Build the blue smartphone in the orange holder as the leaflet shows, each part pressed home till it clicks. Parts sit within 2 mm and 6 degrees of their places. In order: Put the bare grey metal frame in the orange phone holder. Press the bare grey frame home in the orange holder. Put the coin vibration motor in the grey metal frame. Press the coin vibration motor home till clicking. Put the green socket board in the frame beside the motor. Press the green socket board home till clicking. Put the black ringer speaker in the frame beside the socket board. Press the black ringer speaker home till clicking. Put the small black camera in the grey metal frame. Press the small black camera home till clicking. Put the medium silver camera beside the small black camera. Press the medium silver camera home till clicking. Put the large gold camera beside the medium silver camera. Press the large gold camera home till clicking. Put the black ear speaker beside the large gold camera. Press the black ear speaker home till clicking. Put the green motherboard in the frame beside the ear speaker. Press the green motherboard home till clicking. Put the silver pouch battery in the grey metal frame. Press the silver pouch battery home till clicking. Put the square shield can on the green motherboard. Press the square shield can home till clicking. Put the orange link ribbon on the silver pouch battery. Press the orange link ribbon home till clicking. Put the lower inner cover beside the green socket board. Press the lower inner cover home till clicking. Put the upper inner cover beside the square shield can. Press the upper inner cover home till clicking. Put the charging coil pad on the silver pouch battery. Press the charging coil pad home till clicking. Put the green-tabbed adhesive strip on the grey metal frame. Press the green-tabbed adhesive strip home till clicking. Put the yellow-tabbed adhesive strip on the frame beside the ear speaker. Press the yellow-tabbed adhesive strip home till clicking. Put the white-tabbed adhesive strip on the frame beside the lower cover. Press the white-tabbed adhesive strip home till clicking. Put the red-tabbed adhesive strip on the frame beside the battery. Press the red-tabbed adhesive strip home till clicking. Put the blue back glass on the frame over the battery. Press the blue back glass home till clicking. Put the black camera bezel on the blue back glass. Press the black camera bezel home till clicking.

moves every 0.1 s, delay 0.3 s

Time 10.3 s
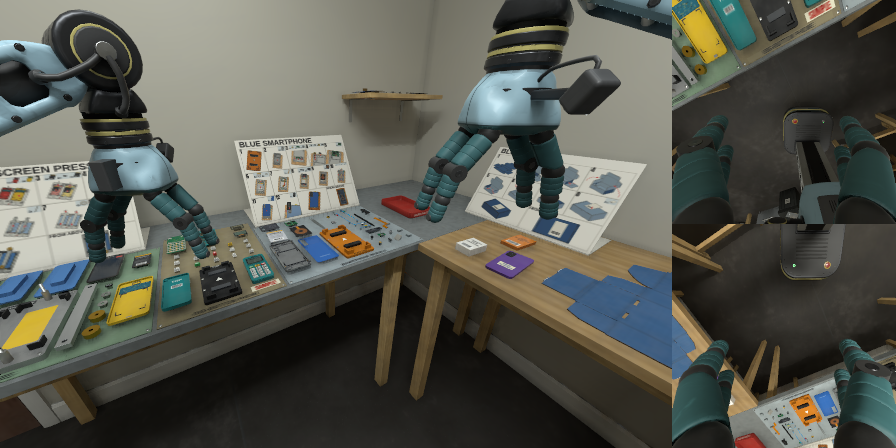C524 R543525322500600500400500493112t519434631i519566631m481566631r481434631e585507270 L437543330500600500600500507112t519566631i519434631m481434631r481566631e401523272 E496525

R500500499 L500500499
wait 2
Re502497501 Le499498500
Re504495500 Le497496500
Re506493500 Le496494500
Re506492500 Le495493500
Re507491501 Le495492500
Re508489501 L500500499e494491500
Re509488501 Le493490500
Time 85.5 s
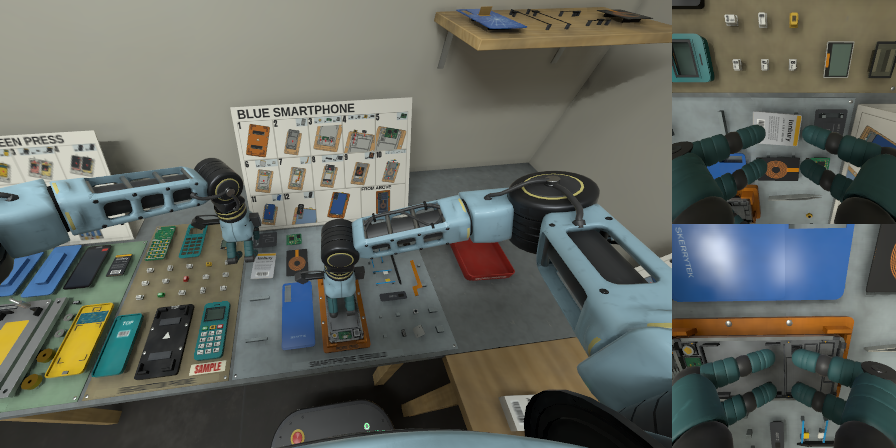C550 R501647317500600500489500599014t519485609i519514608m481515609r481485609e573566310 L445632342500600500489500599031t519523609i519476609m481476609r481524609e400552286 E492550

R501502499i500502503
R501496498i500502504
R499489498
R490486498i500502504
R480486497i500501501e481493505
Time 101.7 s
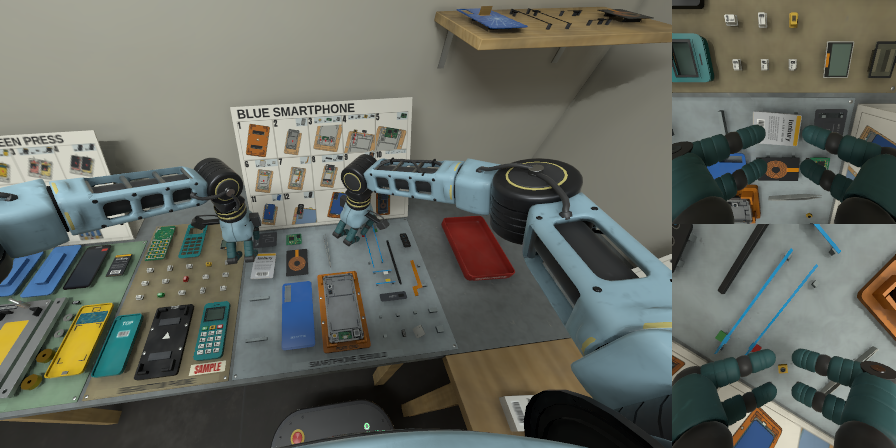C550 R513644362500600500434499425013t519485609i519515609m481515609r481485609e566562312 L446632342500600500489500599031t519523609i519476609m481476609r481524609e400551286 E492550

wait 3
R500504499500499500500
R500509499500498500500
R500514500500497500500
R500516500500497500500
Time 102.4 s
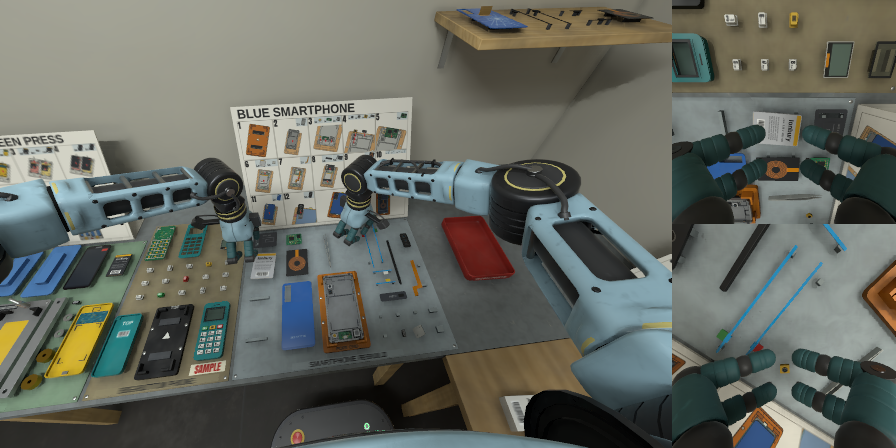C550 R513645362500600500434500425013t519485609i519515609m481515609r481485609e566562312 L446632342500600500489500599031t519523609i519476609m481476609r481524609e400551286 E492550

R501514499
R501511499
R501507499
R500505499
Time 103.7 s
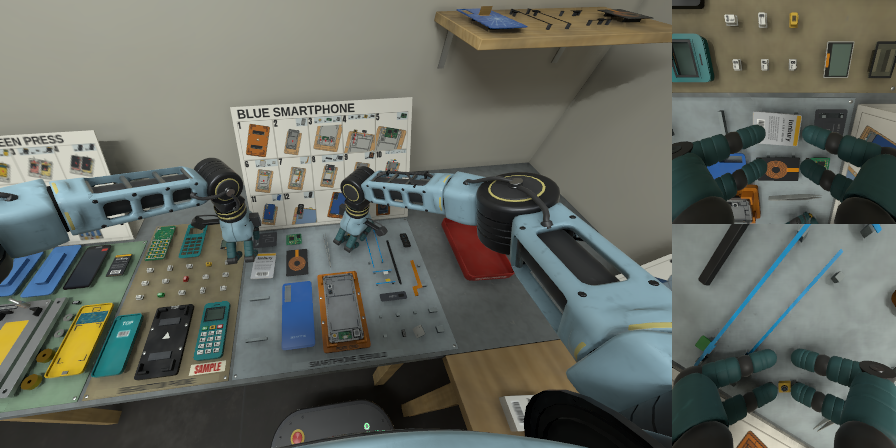C550 R513653362500600500437500423009t519488609i519513609m481513609r481487609e563567312 L446632342500600500489500599031t519523609i519476609m481476609r481524609e400551286 E492550

Rt500505500i500495500m500501500r500499500
Rt500500499i500499498m500497498r500503498
Rr500504498
hold
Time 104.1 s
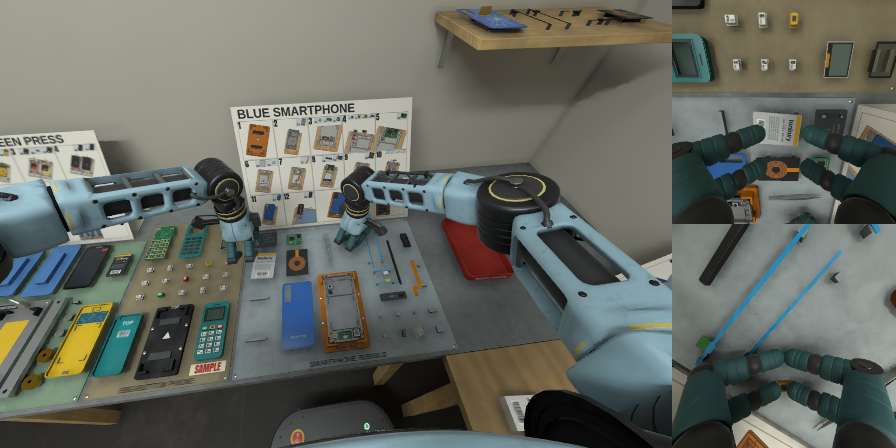C550 R513653362500600500437500423000t519494609i519507610m481511609r481489609e563567312 L446632342500600500489500599031t519523609i519476609m481476609r481524609e400551286 E492550

Rt500501499i500497498m500496498r500504498
Rt500502499i500496498m500495498r500505498
hold
Ri500498499m500496498r500504498
R501499499t500501500i500499500m500497499r500503499
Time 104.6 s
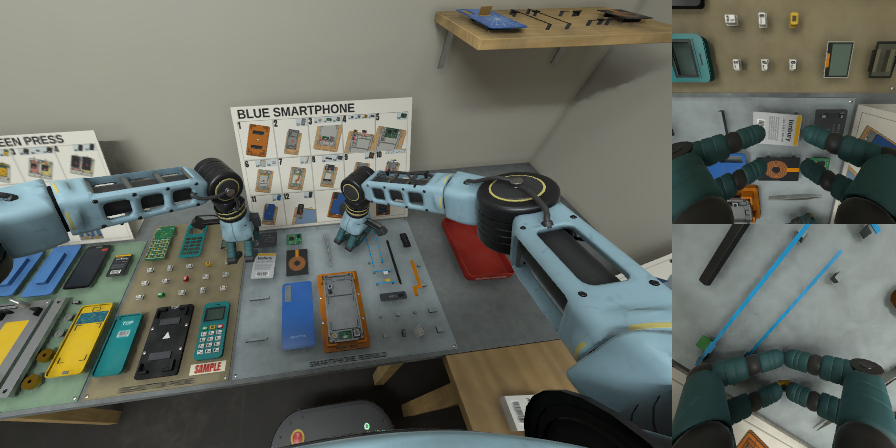C550 R513652362500600500437500423000t519493608i519506608m481509609r481491609e563567312 L446632342500600500489500599031t519523609i519476609m481476609r481524609e400551286 E492550

R501496499
R500489498
R499479495500502500500i500498499
R495474487500507500500e508481502
R489477472500515500500e510481502
R483484458500522500500
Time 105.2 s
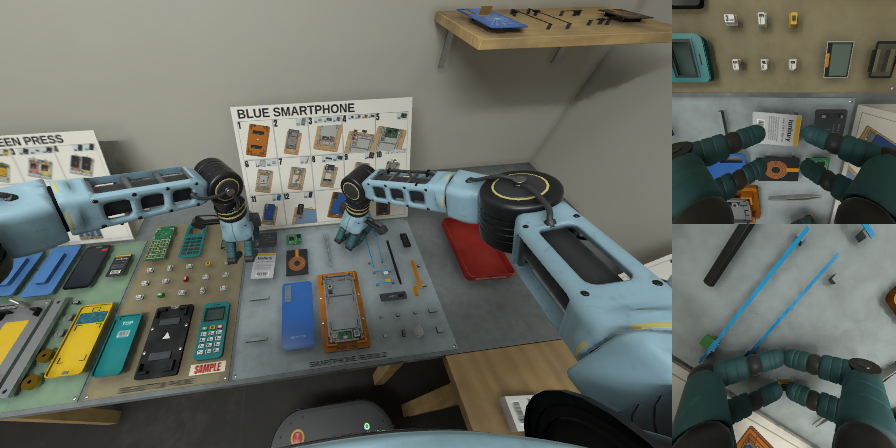C550 R513649362500600500436500423000t519493609i519506609m481509609r481491610e564565312 L446632342500600500489500599031t519523609i519476609m481476609r481524609e400551285 E492550

R480491449499527500500
R478496445499529500500
R478498445499530500500
R478499446499529500500
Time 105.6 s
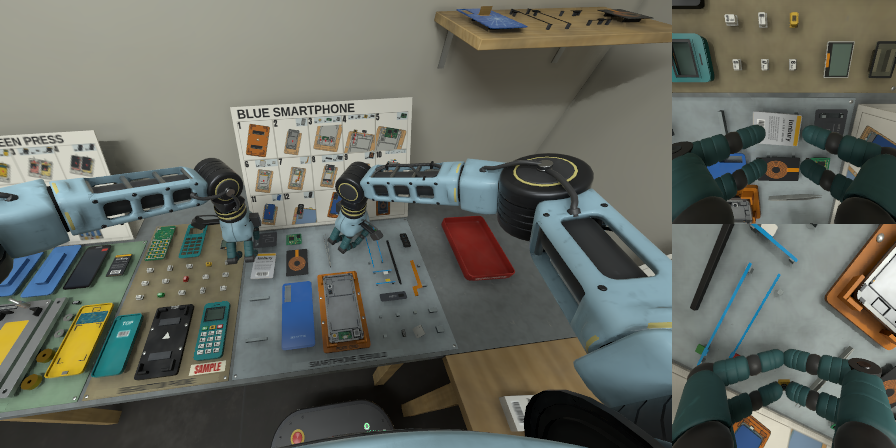C550 R508643350500600501421500439000t519493609i519506609m481509609r481491610e569559312 L446632342500600500489500599031t519523609i519476609m481476609r481524609e400551286 E492550

R479499448499528500500e494497501
R482500454499525500500
R486502464499519500500
R491505475499513500500
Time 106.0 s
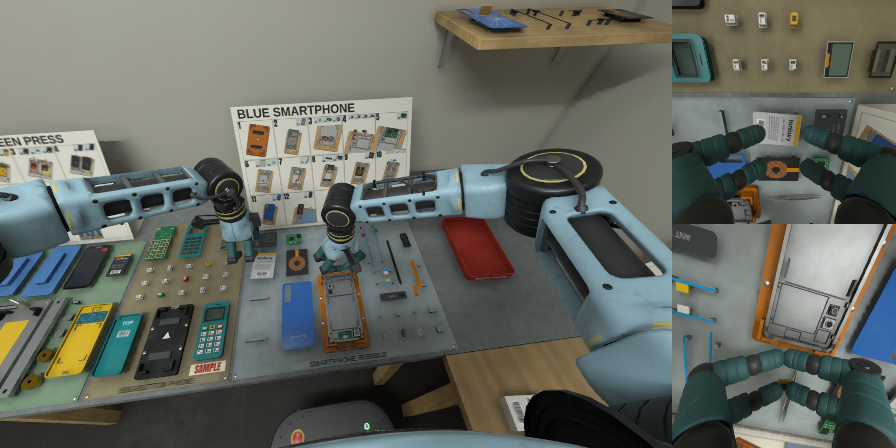C550 R500643332500600501405500469000t519493609i519506609m481509609r481491610e568558312 L445632342500600500489500599031t519523609i519476609m481476609r481524609e400551286 E492550

R495507486499507501500
R498508493
hold
R500502498500500500500
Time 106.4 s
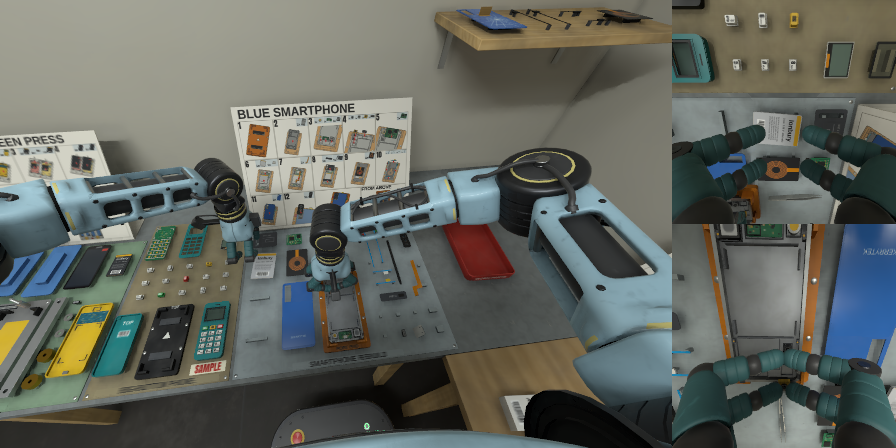C550 R496644322500600500401500488000t519493609i519506609m481509609r481491610e566559313 L446632342500600500489500599031t519523609i519476609m481476609r481524609e400552286 E492550

hold
hold
Rm500497498
hold
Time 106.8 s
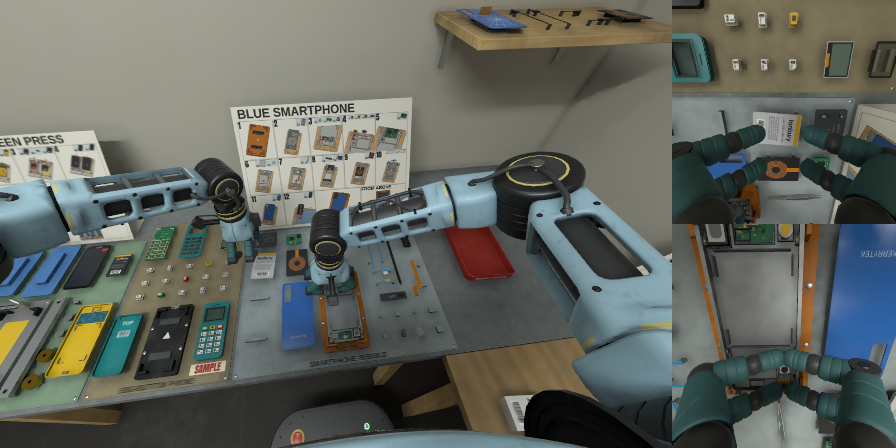C550 R496646322500600500401500489000t519493609i519506609m481509609r481491610e566560313 L446632342500600500489500599031t519523609i519476609m481476609r481524609e400552286 E492550

hold
Rr500503498
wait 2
R501501499
R500502500
R500503500500501500500i500499499
R500503499
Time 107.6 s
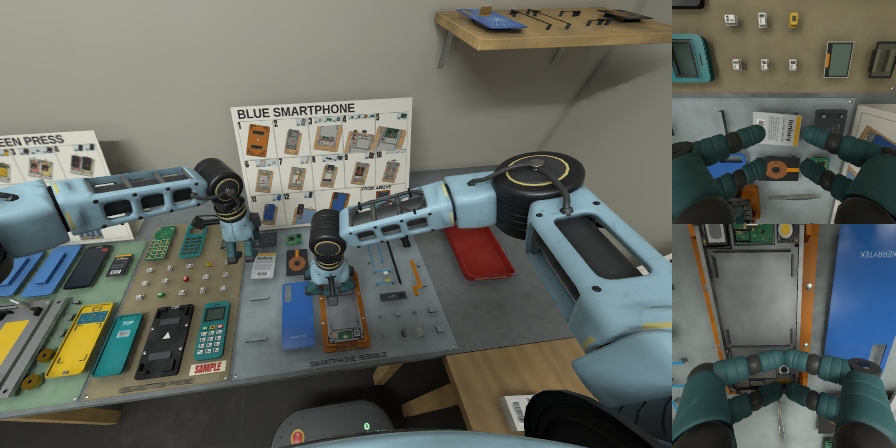C550 R496646322500600500401500488000t519493609i519506609m481509609r481491609e566560313 L446632342500600500489500599031t519523609i519476609m481476609r481524609e400552286 E492550

hold
R501501499m500497498
Ri500498499
hold
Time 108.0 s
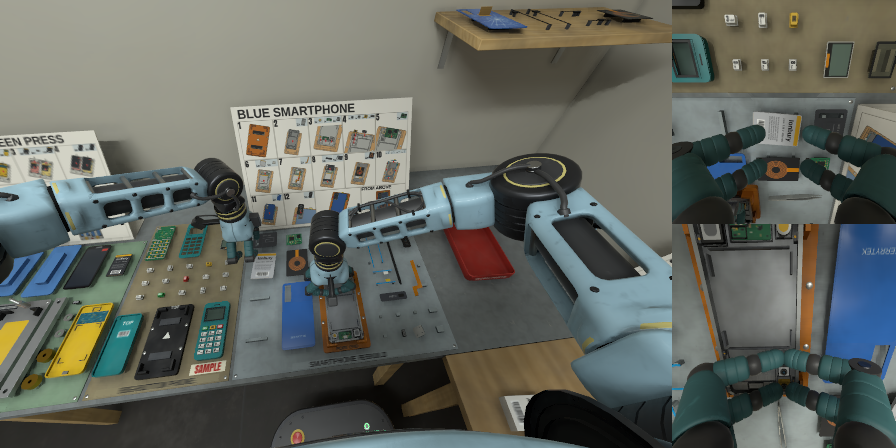C550 R496647322500600500401500489000t519493609i519507609m481509609r481491609e565560312 L446632342500600500489500599031t519523609i519476609m481476609r481524609e400552286 E492550

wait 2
Rt500498500i500501500m500500499r500500499
Rt500494500i500506500m500503499r500497499
Rt500493501i500508501m500505500r500495500
Ri500507500m500505500r500495500
Rt500497500
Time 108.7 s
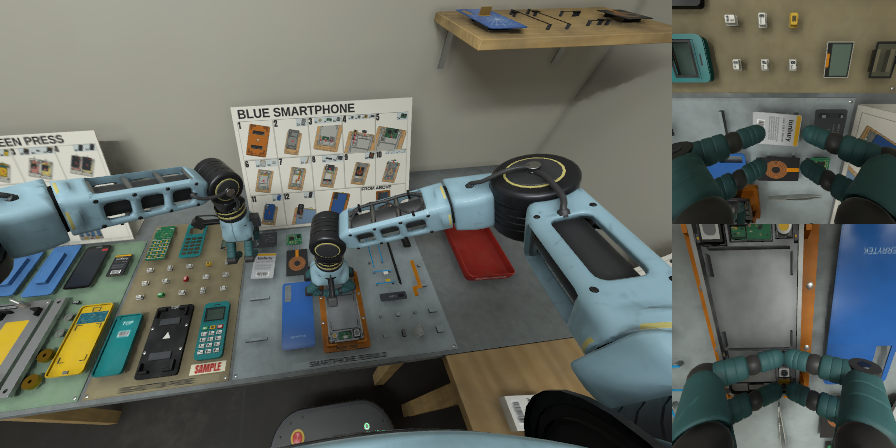C550 R496647322500600500401500489000t519491609i519508609m481509609r481490609e565560312 L446632342500600500489500599031t519523609i519476609m481476609r481524609e400552286 E492550

hold
hold
Ri500501501m500502501
R500499499i500501501
R500498499
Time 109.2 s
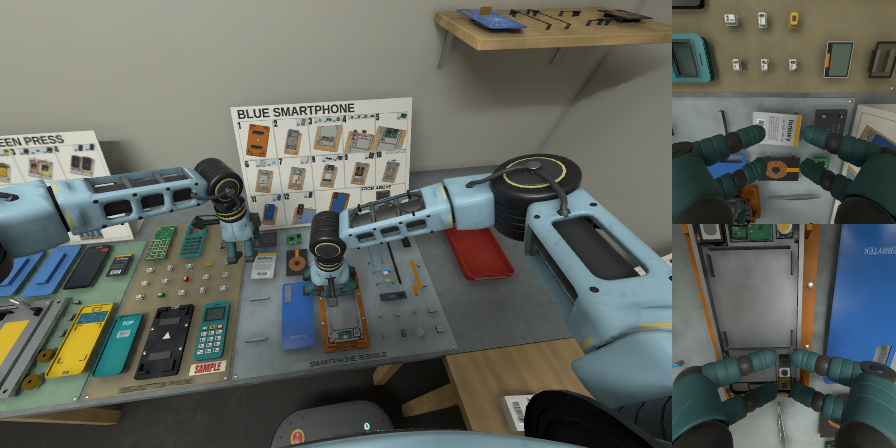C550 R496647322500600500401500489013t519486609i519514609m481514609r481486609e565560313 L445632342500600500489500599031t519523609i519476609m481476609r481524609e400552286 E492550

R500495499
R500493499
Rm500499500
Rm500499500
R501499499
hold
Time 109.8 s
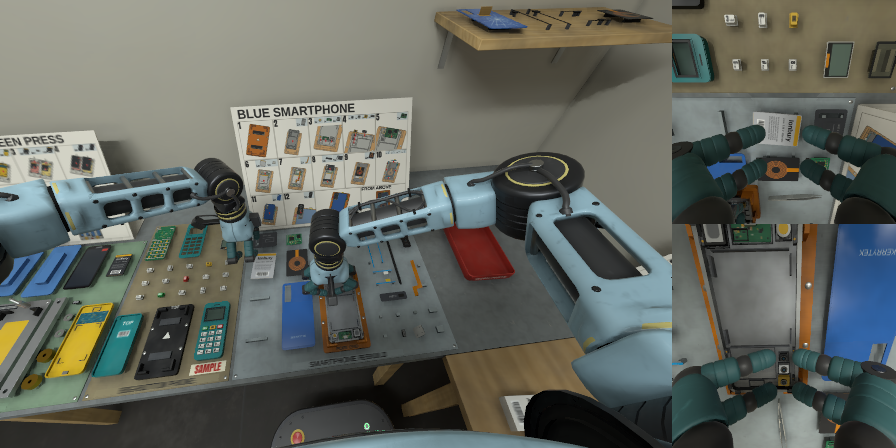C550 R496645322500600500401500489014t519486609i519515609m481515609r481486609e566560312 L446632342500600500489500599031t519523609i519476609m481476609r481524609e400552286 E492550

hold
R501499504
R502500509
R504500518
R506501523
R506501522
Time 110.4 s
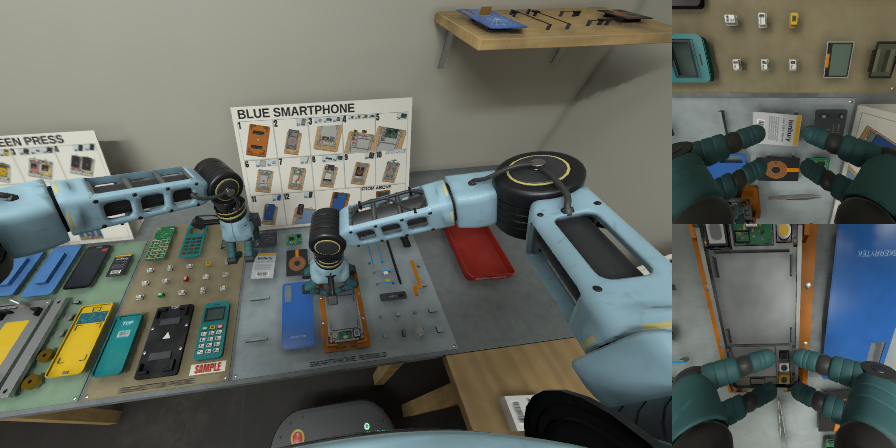C550 R496645323500600500401500489014t519486609i519515609m481514609r481486609e566560313 L446632342500600500489500599031t519523609i519476609m481476609r481524609e400552286 E492550

R504501516
R502502508
R501503503
R501505500e495500501
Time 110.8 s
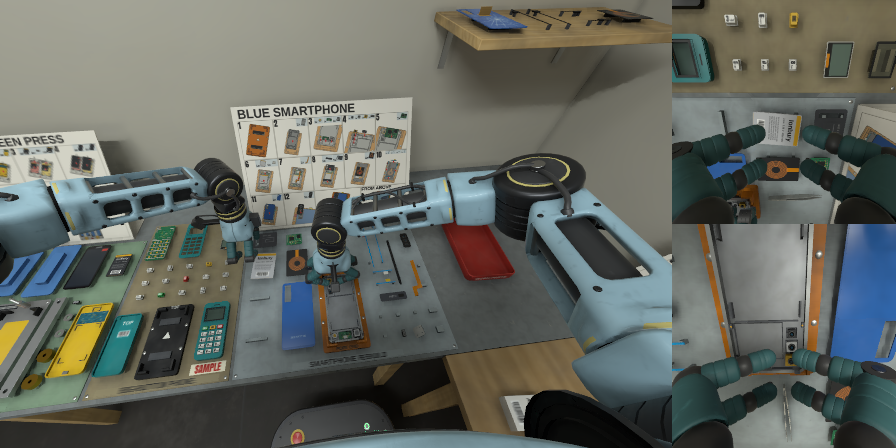C550 R498645330500600499401500489014t519486609i519515609m481514609r481486609e566560312 L446632342500600500489500599031t519523609i519476609m481476609r481524609e400552286 E492550

R501507499
R500506499
Ri500500501
hold
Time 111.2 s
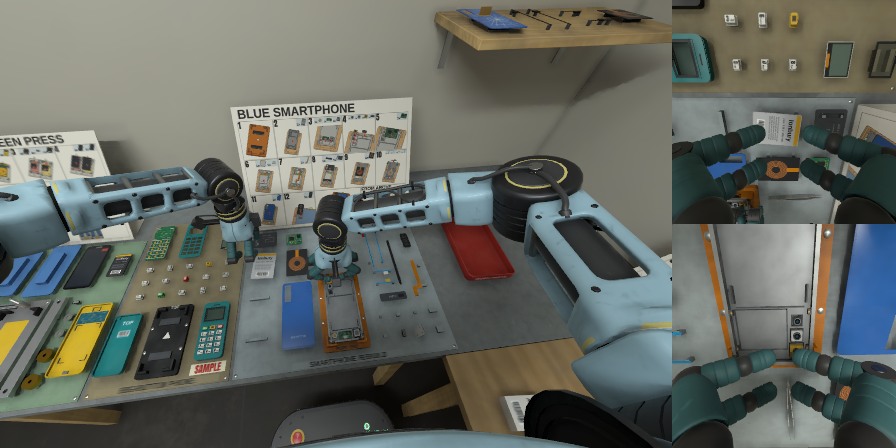C550 R498647331500600500401500489013t519486609i519515609m481514609r481486609e565560313 L446632342500600500489500599031t519523609i519476609m481476609r481524609e400552286 E492550

R502501500
R502495500i500502503
R503489498i500502504
R503486489
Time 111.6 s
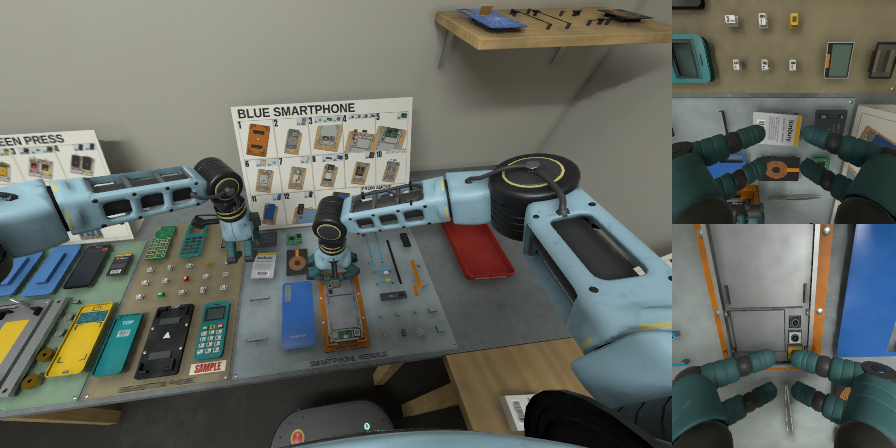C550 R498647332500600499401500489012t519486609i519513607m481514609r481486609e565560313 L446632342500600500489500599031t519523609i519476609m481476609r481524609e400551286 E492550

R503486478i500500501
R503489471i500499499
R504492470
R503496479
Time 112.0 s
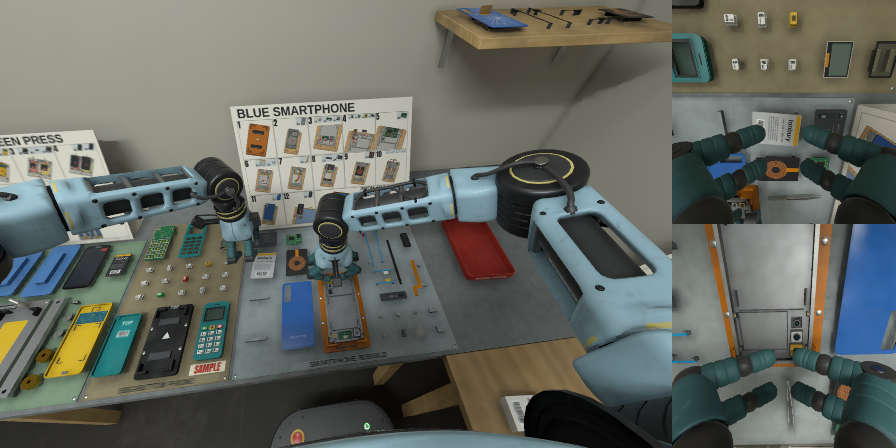C550 R498643328500600500401500489014t519486609i519515610m481514609r481486609e567558312 L446632342500600500489500599031t519523609i519476609m481476609r481524609e400551286 E492550

R502499489
hold
hold
hold
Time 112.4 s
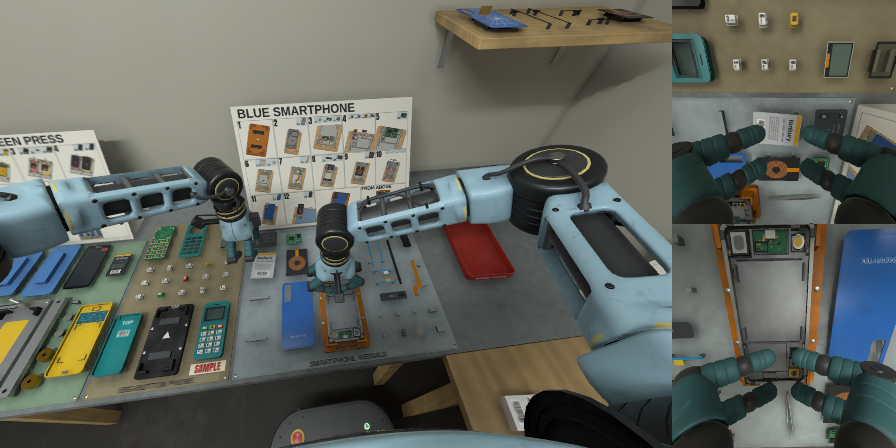C550 R499641321500600500401500489013t519486609i519515609m481514609r481486609e569557312 L445632342500600500489500599031t519523609i519476609m481476609r481524609e400551286 E492550

R504499496500496500500t500498500i500501500m500502500r500498500
R508499493500490500500
R515499488500481500500t500499500r500499500
R521499484500473500500e518493496
R526499481500466500500e521492495
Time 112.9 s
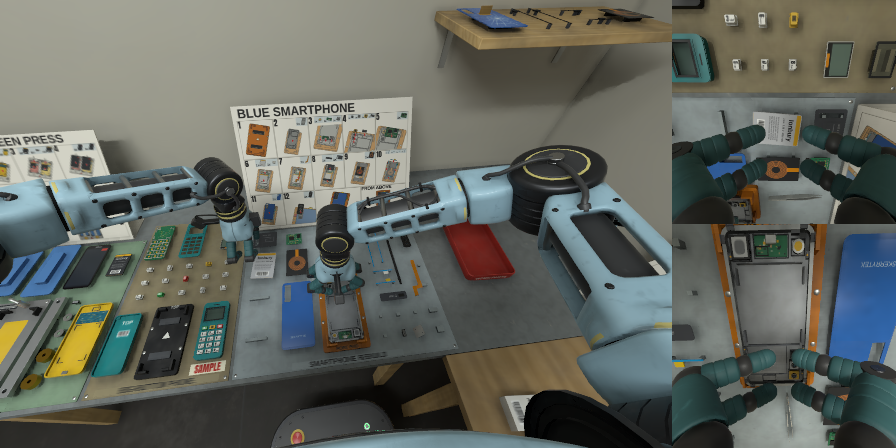C550 R500642320500600500401500487014t519485609i519515609m481515609r481485609e570557312 L446632342500600500489500599031t519523609i519476609m481476609r481524609e400551286 E492550

R529499478500462500500e522489494
R530500477500461500500e523491493
R530499477500460499500e526492492 L500498499501499500500
R530500477500460499500e525494490
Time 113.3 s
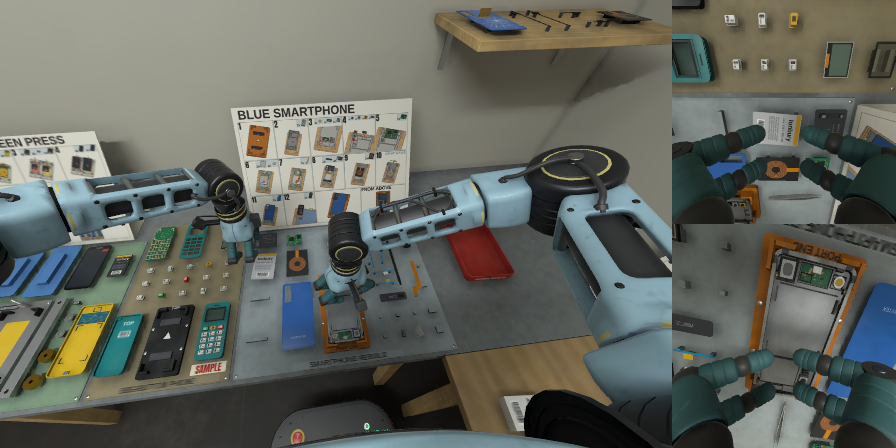C550 R507642315500600500410500456016t519484609i519515609m481516609r481484609e577555310 L445633342500600500489500599031t519523609i519476609m481476609r481524609e400552286 E492550

R530499476500460499500e525494489
R530499477500461500500e524491488 L501500499500500500500
R530499477499461500500e525494486
R528500478499462499500e526501485
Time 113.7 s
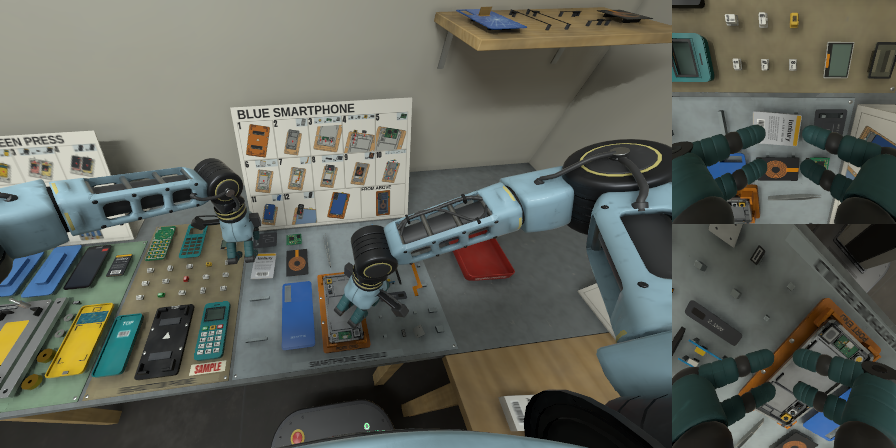C550 R516642308500600501436500423016t519484609i519515609m481516609r481484609e584552308 L445632342500600500488500599031t519523609i519476609m481476609r481524609e400551286 E492550

R526500479499465499500e528506483
R521500483500472499500e524509485
R516501487500479500500e520510485
R510503491500486500500e511507491
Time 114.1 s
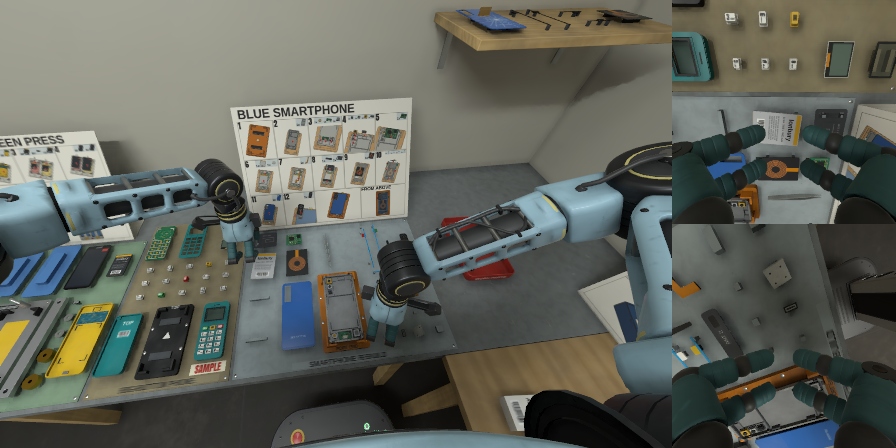C550 R526641301499600500478500402016t519484609i519515609m481516609r481484609e593550303 L446632342500600500488500599031t519523609i519476609m481476609r481524609e400552286 E492550

R506504494500491499500e506505496
R503503497500496499500
hold
hold
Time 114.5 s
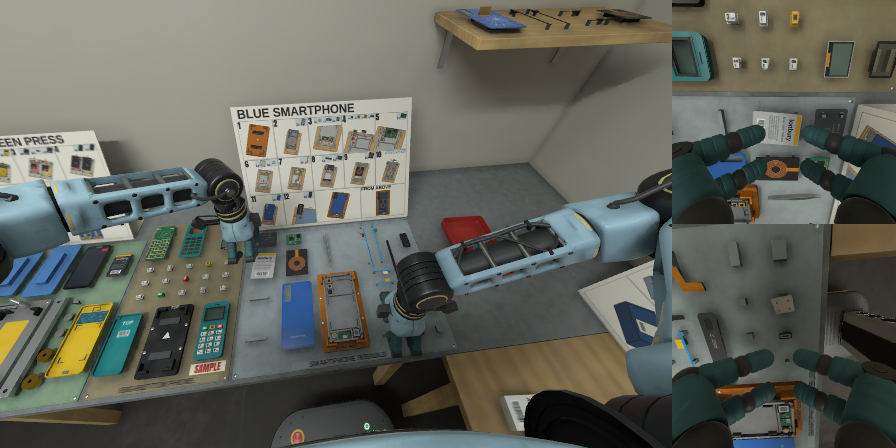C550 R532642296499600500509500400016t519484609i519515609m481516609r481484609e601554297 L445632342500600500488500599031t519523609i519476609m481476609r481524609e400552286 E492550

hold
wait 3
R500505499
R500510499
R500515500
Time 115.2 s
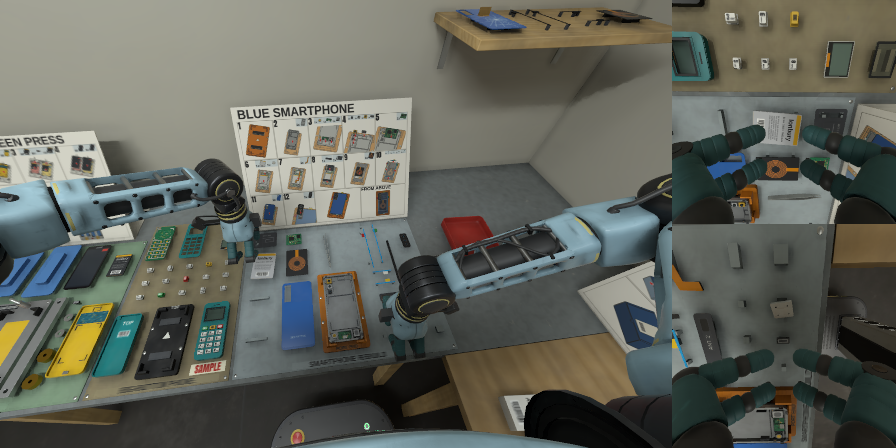C550 R533643295500600500511500401016t519484609i519515609m481516609r481484609e601554297 L446632342500600500488500599031t519523609i519476609m481476609r481524609e400552286 E492550

R500516500501499500500e497513501
R500514499e500514499
R500510499e502514497
R500507499e500508499
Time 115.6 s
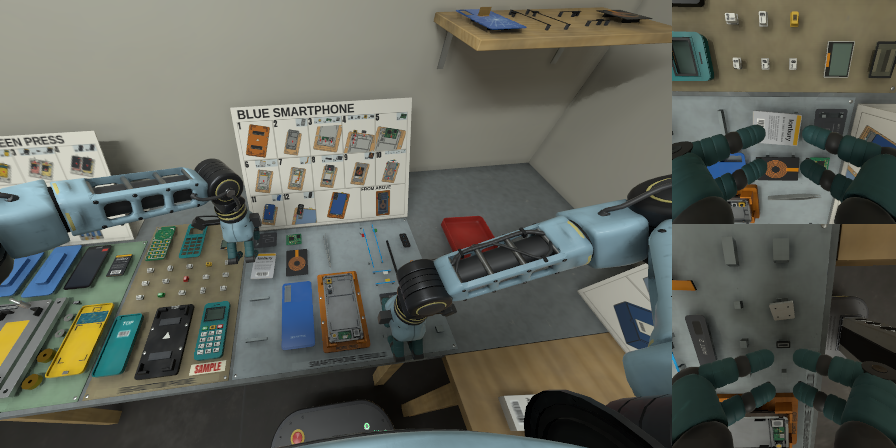C550 R533647295500600500511500401016t519484609i519515609m481516609r481484609e600557298 L446632342500600500488500599031t519523609i519476609m481476609r481524609e400552286 E492550

R500505500e500504500
hold
R500501499
hold
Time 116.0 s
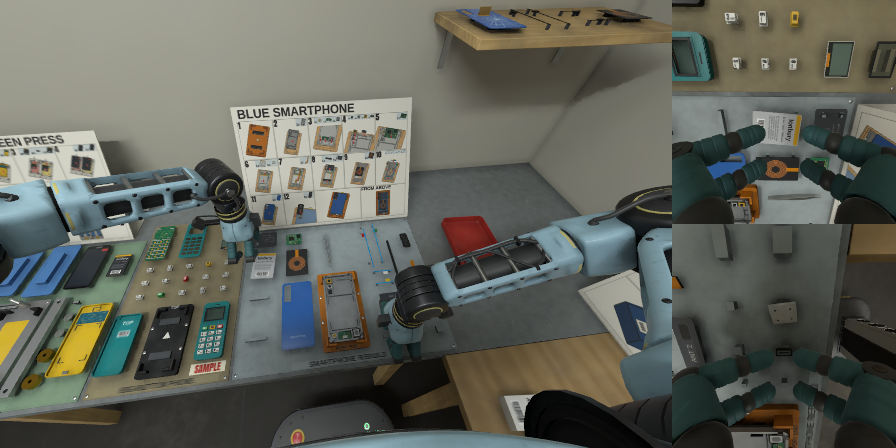C550 R533650295500600500511500401016t519484609i519515609m481516609r481484609e600560298 L446632342500600500488500599031t519523609i519476609m481476609r481524609e400552286 E492550

hold
Rt500505500i500495500m500495500r500505500
hold
Rt500505500i500495500m500495500r500505500
Rt500501500i500499500m500495500r500505500
Rt500499500m500495499r500505500
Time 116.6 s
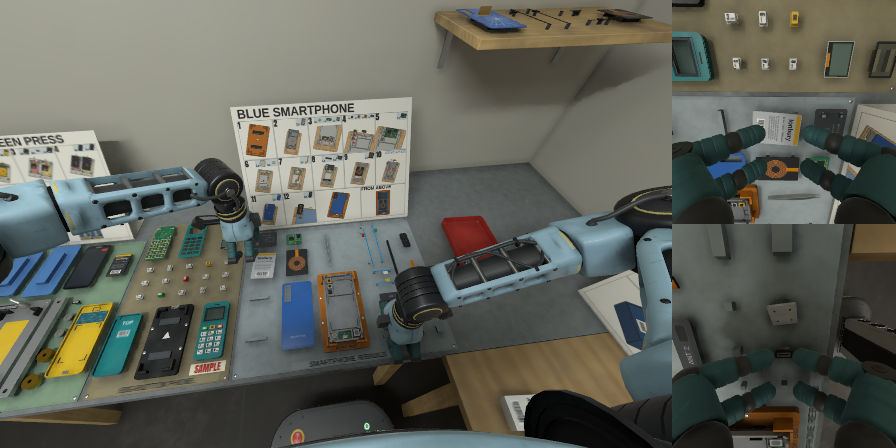C550 R533651295500600500511500401011t519486609i519514609m481514609r481486609e600560298 L446632342500600500488500599031t519523609i519476609m481476609r481524609e400552286 E492550

Rm500495500r500505500
Rm500495500r500505500
Rt500502499i500497498m500499498r500501498
Rt500503499i500495497m500498497r500502497
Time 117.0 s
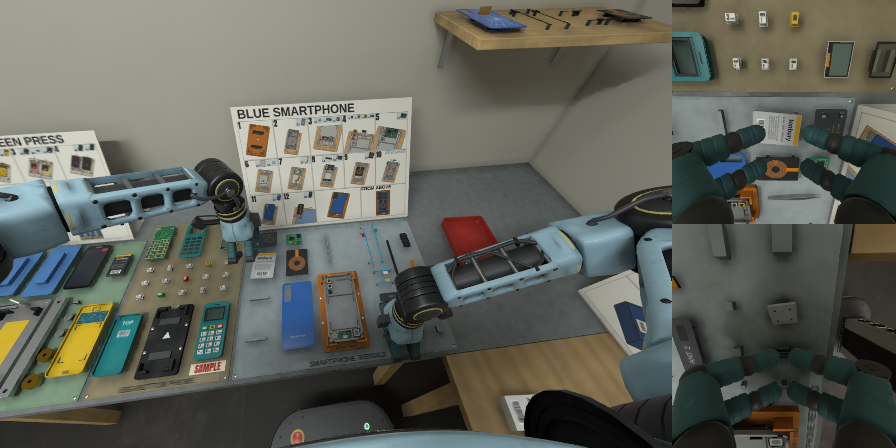C550 R533650295500600500511500401007t519488609i519512610m481509609r481492609e600560298 L446632342500600500488500599031t519523609i519476609m481476609r481524609e400552286 E492550

hold
hold
hold
R500497499
R500492499500501500500
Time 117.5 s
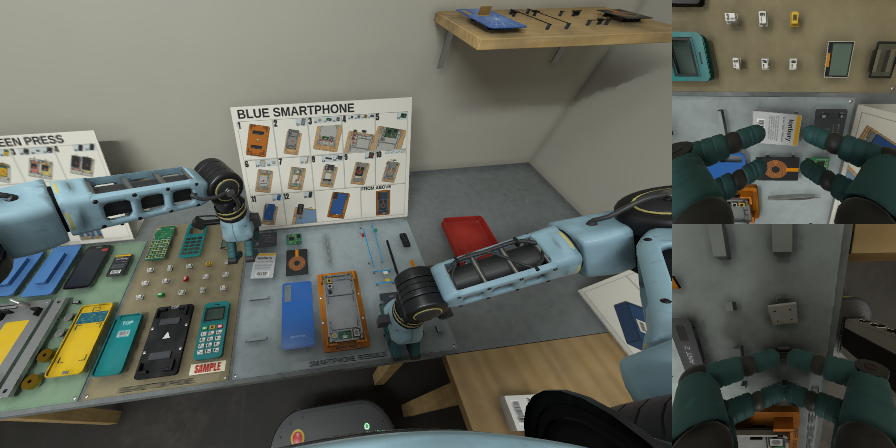C550 R533650295500600500511500401005t519489609i519510609m481507608r481494608e600560298 L446632342500600500488500599031t519523609i519476609m481476609r481524609e400552286 E492550

R498485501500503500500
R496481505500507500500
R489483513500516500500
R483488521500525500500
R478493526500531500500
